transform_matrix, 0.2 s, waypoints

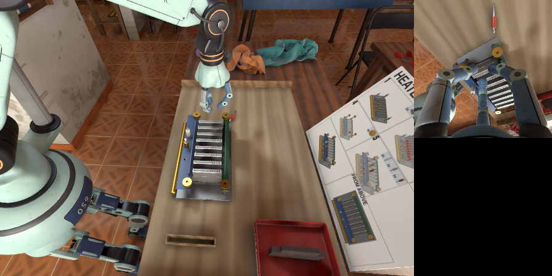R 466 238 137, 1 0 -100, 51 -86 0, 23, tips 0 -19 146, 17 10 146, -17 10 147. Base. Camera 488 -250 566, -6 63 -77, 100 5 -3
matrix: 0.858 0.514 0.011 0.466 0.514 -0.858 0.001 0.238 0.010 0.005 -1.000 0.137; gripper: 0.023; thumb: 0.000 -0.019 0.146; index: 0.017 0.010 0.146; middle: -0.017 0.010 0.147
base: 0.000 0.000 0.000

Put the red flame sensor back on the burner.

matrix: 0.970 -0.241 0.008 0.522 -0.241 -0.970 -0.003 0.290 0.009 0.001 -1.000 0.129; thumb: 0.000 -0.018 0.146
